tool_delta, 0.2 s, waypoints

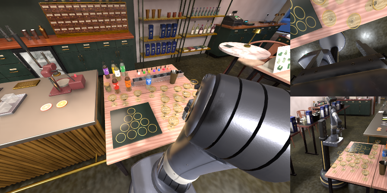R 274 472 328, 0 100 0, 96 0 28, 110. Base. Head -16 45. Camera 781, 0 70 71, 100 0 0

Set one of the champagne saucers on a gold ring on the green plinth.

R500500500500500500500 B507516507
